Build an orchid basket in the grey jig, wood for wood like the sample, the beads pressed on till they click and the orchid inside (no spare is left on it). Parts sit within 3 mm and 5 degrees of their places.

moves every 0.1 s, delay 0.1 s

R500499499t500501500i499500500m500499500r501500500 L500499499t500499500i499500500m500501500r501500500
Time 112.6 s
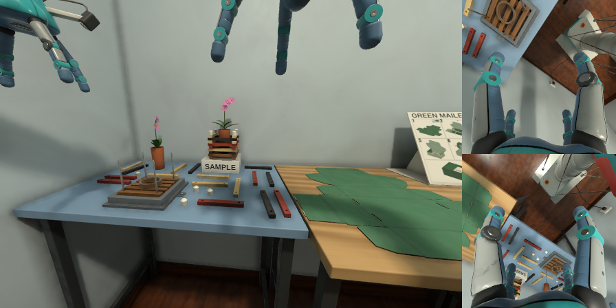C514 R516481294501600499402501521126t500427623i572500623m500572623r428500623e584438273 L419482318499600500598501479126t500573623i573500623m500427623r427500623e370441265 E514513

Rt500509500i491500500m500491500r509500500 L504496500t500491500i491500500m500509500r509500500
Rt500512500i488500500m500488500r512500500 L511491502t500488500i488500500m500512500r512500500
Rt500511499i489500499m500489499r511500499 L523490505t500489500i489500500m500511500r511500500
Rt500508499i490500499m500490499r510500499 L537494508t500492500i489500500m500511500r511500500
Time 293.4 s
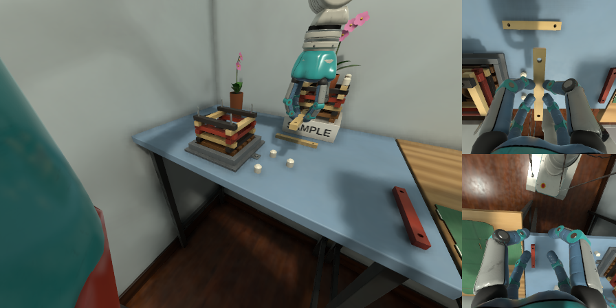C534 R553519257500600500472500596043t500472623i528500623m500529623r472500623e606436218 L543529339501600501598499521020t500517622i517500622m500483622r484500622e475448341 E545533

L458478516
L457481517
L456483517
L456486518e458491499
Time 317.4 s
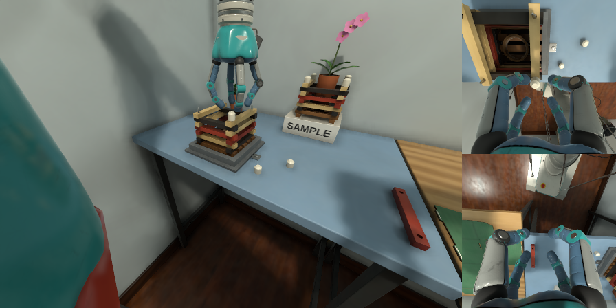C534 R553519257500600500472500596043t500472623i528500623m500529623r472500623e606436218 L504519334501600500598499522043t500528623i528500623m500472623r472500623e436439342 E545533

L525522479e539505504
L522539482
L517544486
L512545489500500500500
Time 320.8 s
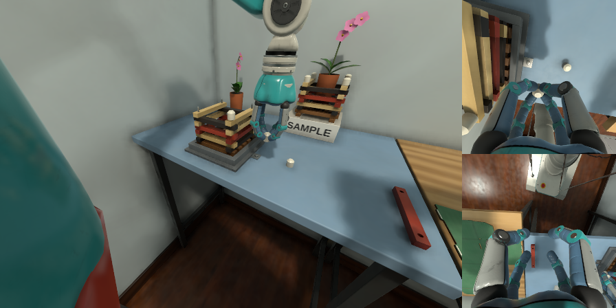C534 R553519257500600500472500596043t500472623i528500623m500529623r472500623e606436218 L524536333500600500588500547011t500510621i512500622m500486623r488500622e461448345 E545533

L500465535500476500500e488485498
L494468536500477500500i464499468r537499467e486486498
L487474534500480500500e482490499
L481481531500483500500
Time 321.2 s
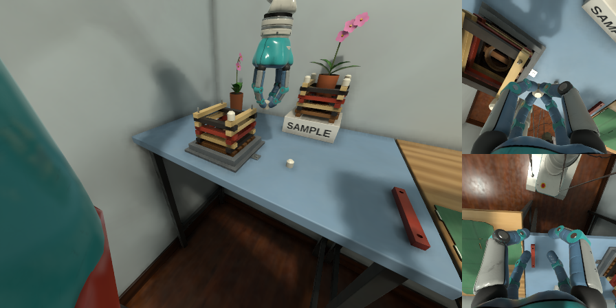C534 R553519257500600500472500596043t500472623i528500623m500529623r472500623e606436218 L522523349500600500566500575011t500510621i512500622m500486623r488500622e455443344 E545533

L483490522500488500500
L487498512500493500500
L493501505t500476482i464499468r537499468
Li464499468r537499468
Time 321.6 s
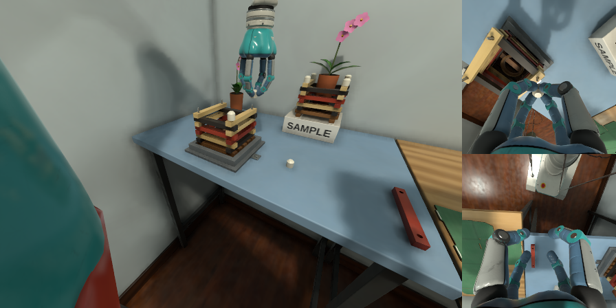C534 R553519257500600500472500596043t500472623i528500623m500529623r472500623e606436218 L516520358500600500553500584011t500510621i512500622m500486623r488500622e448441344 E545533

Li464499468r537499467
Li464499468m500538464r537499467
Li464499468r537499467
L499500500i464498468r537498467
L499503500i464498468m500538465r537498467
L499504500i464498468r537498467
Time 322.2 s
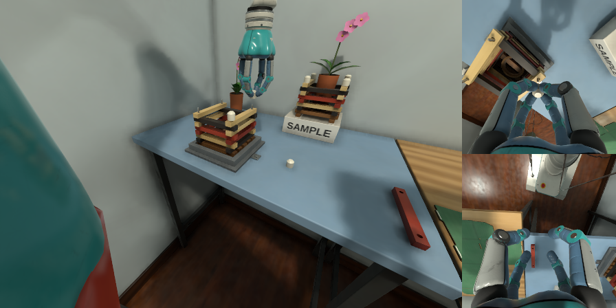C534 R553519257500600500472500596043t500472623i528500623m500529623r472500623e606436218 L516520358500600500554500584011t500510621i512500622m500486622r488500622e448442344 E545533

L499504499i464498468r537498467
L499505499i464498468r537498468
L500505499i464498468r537498467
L500504500i464498468r537498467
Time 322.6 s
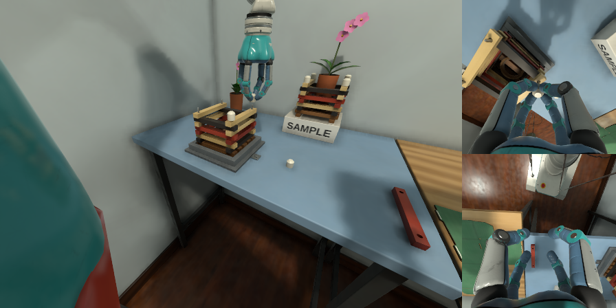C534 R553519257500600500472500596043t500472623i528500623m500529623r472500623e606436218 L515523358500600500554500584011t500510621i512500622m500486623r488500622e448443345 E545533

L500504500i464498468r537498467
L499504499i464498468r536498467
L499503499i464498468m500538464r536498467
Li464498468r536498467
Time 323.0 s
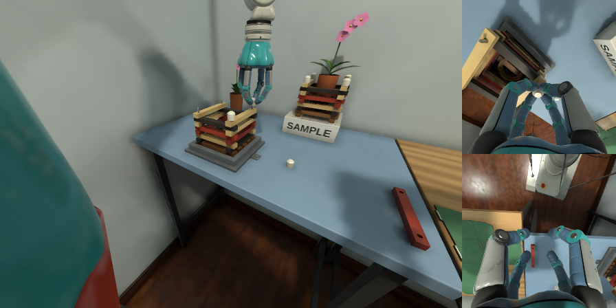C534 R553519257500600500472500596043t500472623i528500623m500529623r472500623e606436218 L516525358500600500554500584011t500510621i512500622m500486623r488500622e449444345 E545533

Li464498468r536498467
L500499500i464498468r536498467
Li464498468r536498467
Li464498468r536498468
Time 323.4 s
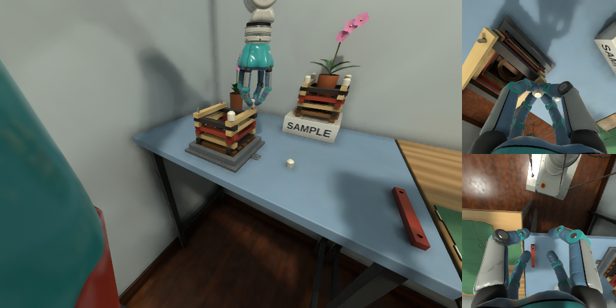C534 R553519257500600500472500596043t500472623i528500623m500529623r472500623e606436218 L516526358500600500554500584011t500510621i512500622m500486622r488500622e449444345 E545533

L499502500i464498468r536498468
L499505500i464497469r536498468
L500506500i464497469r536497468
L500506499t500477483i464497469r536497468
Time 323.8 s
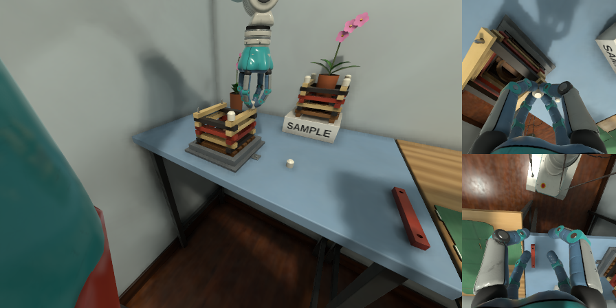C534 R553519257500600500472500596043t500472623i528500623m500529623r472500623e606436218 L515527358500600500554500584011t500510621i511500622m500486622r488500622e449445345 E545533

L499507499i465497469r536497468
L499509500i464497469r536497469
Li464497469r536497469
Lt500476481i464500468m500537469r536500468
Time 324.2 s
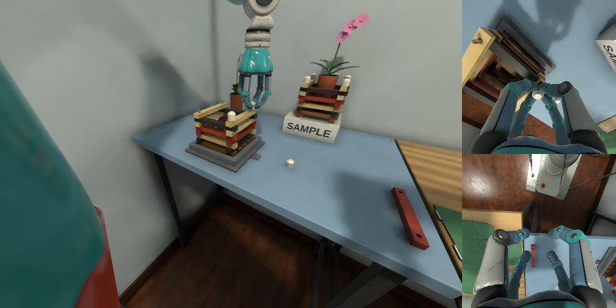C534 R553519257500600500472500596043t500472623i528500623m500529623r472500623e606436218 L516528359500600500554499584010t500510621i511500622m500486622r488500622e450446346 E545533

L499504500
L499500499
L499498499
L499496499
hold
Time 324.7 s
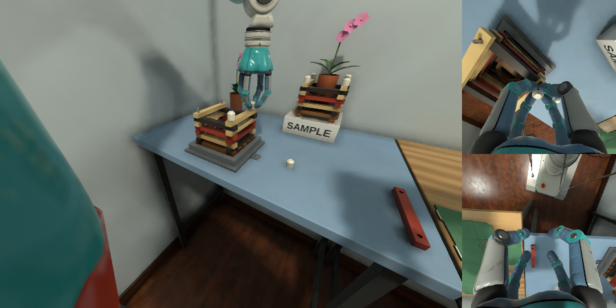C534 R553519257500600500472500596043t500472623i528500623m500529623r472500623e606436218 L515528358500600500554500584010t500509621i511500622m500486622r488500622e449445345 E545533

L500496499
hold
hold
hold
